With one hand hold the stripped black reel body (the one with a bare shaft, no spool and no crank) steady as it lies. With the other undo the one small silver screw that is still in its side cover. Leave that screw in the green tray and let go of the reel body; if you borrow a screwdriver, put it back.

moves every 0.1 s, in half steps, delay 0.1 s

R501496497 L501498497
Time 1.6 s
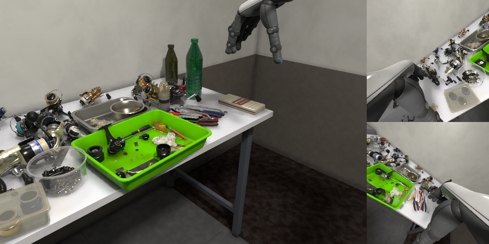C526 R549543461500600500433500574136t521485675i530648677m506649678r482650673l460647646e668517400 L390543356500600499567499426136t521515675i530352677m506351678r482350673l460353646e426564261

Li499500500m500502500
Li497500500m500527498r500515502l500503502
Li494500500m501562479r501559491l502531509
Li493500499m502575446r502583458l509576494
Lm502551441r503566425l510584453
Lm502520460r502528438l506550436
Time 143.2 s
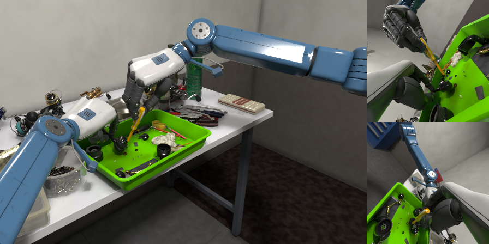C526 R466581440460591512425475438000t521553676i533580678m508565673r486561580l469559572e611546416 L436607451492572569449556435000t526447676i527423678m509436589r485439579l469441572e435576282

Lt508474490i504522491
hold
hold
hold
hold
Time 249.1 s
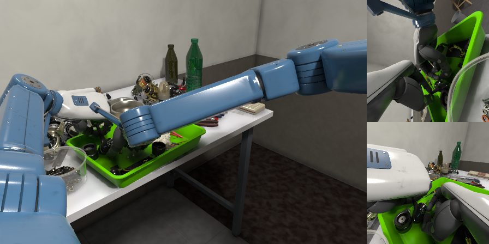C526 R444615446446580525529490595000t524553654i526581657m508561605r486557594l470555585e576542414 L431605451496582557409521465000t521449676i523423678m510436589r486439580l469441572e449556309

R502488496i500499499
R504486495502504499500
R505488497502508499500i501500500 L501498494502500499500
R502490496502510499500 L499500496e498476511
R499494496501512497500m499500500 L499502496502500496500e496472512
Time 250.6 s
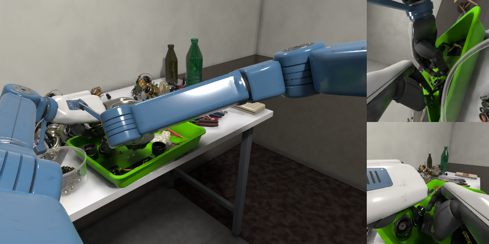C526 R445612446454581536546487588000t524553654i527581657m507561605r486557594l470555585e567542412 L430607452502580560410528466000t521449676i523423678m510436589r486439580l469441572e447550310

hold
R499500498499500503500
R497502499497500507500
R497504499497500507500
R497502499497500507500m501500500
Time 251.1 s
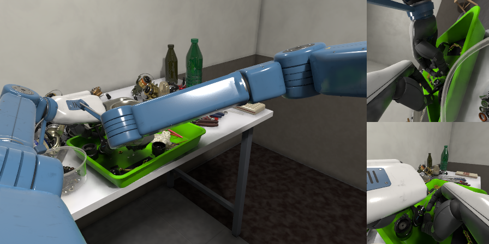C526 R444613446452580535546489588000t524553654i527581657m507561605r486557594l470555585e568543411 L430607452502580560410528466000t521450676i523423678m510436589r486439580l469441572e447549311

R497504499497500507500
Ri499500500
R500502500
hold
R501498497
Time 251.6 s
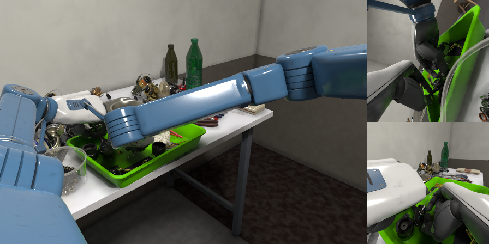C526 R444614446449579534546492588000t524553654i526581657m508561605r486557594l470555585e569544411 L430607452502580560410528466000t521450676i523423678m510436589r486439580l469441572e447549311

hold
Lt502491497
hold
R501500497
hold
R498500497
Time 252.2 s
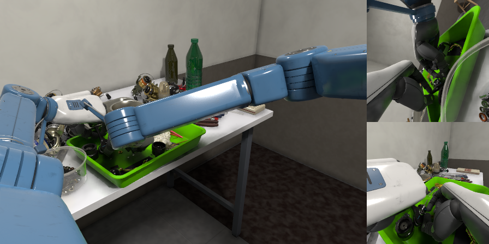C526 R444614446449579534546492588000t524553654i526581657m508561605r486557594l470555585e569545411 L430607452502580560410528466000t522450676i523423678m510436589r486439580l469441572e447549311

hold
R499500498
R499500498
hold
R499498498
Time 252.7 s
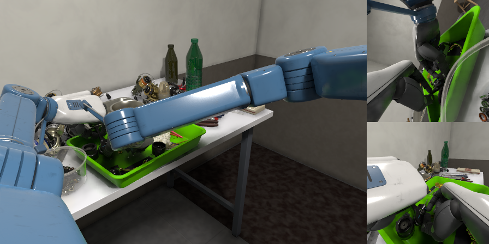C526 R443615446449579534546492588000t524553654i526581657m508561605r486557594l470555585e568545411 L430607452502580560410528466000t522450676i523423678m510436589r486439580l469441572e447549311

hold
R499500498
Ri499500500
R501498497 L504496492
Ri499499500
Ri500499500
Ri501500500 L503496493
hold
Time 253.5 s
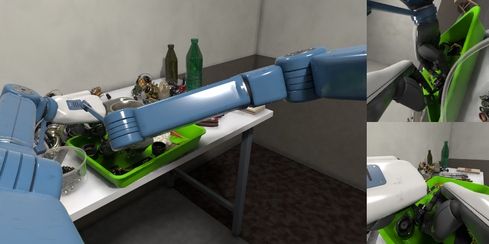C526 R443615446449579534546492588000t524553654i526581657m509561605r486557594l470555585e568545411 L430607452502580560410528466000t522450676i523423678m510436589r486439580l469441572e447550310

Lt501493498i501503499
Lm500501502r500501502l501500501
R499496498 Lm500501504l501501502
Ri499500500
Rt500502500i499498500 Li500504499m500500503r500501502l501501502
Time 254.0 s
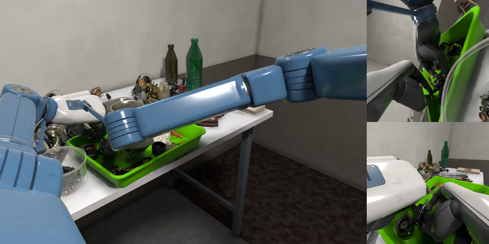C526 R443615446449579534546492588000t524553654i526581657m508561605r486557594l470555585e568545411 L430607452502580560410528466000t522449676i524422678m510437592r486440582l469442574e447549311

R499498498t500504500i500496500
Rt500504500
Rt500504501i501496500
Rt500499500i500500499
Rt501502499i501497498m500501498r500501498l500501498
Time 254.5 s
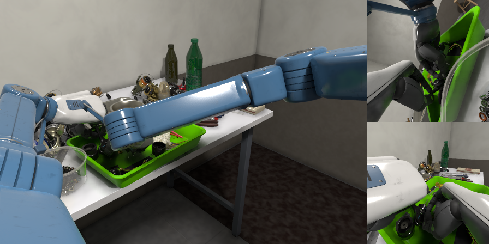C526 R443615446449579534546492588000t524558655i527577657m508561605r486557594l470555585e568545411 L430607452502580560410528466000t522449676i523422678m510437594r486441583l470442575e447550311

Rt501504498i501495498m500500495r500500496l501500496
Rr500500496l501501496
Ri500496498m500500495r500500496l501501496
Rm500500496r500500496l501501496
Rm501500496r500501496
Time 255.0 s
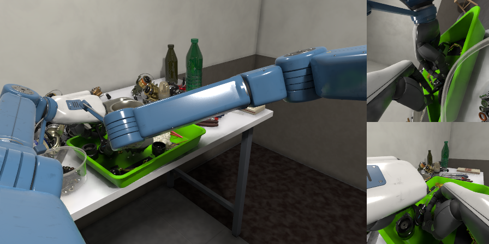C526 R443615446449579534546492588000t524558655i527576657m509562598r486557588l470557579e568545411 L430607452502580560410528466000t522449676i523422678m510437594r486441583l470442575e447550311

Ri501495498m501500496r500501496l500501497
Rm500500496r499501496l500501497
R501496497m500500496r499501496l500501497
Ri500496498m500501496l500501497 Lt500495499l500500501
R501494497r500502498l500501498
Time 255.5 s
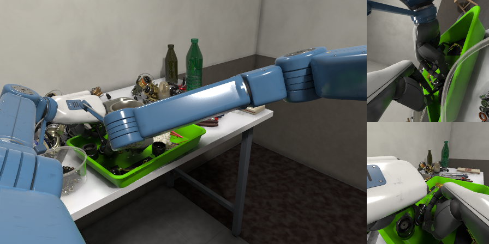C526 R443615446449579534546492588000t525558654i527575657m509562592r486558582l469558574e568545411 L430607452502580560410528466000t522449676i523422678m510437594r486441583l470442575e447550311

Rm500501500l500501500
R502492496m500501502r500501501l501500501
R502492496
R502492496m500500502l501499501
R503492498
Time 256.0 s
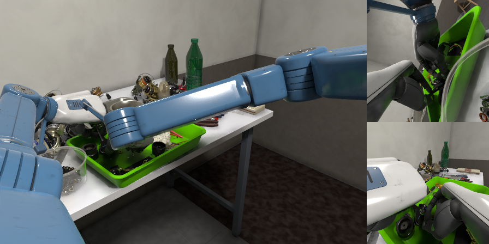C526 R443614446449579534546492588000t524558654i526576657m509563592r486560582l470559574e569545411 L430607452502580560410528466000t522449676i523422678m510437594r486441583l469442576e447550310

R505492497r500500501
R505490497l500500501
R504490495
R504492495 Lt500496499i501506498
R502496496
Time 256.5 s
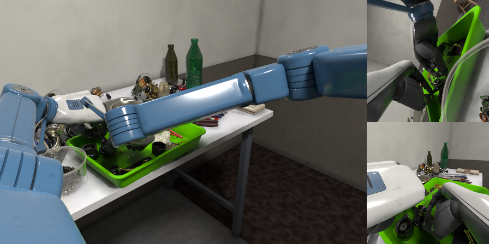C526 R445612446449579534546492588000t524558654i526575657m509563593r486560583l469558575e570544412 L430607452502580560410528466000t521447676i523422678m510437594r486441583l469442576e447550311

hold
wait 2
R500494493498498497500
R501492487494498492500
R504490481490496490500
R505492475487496485500
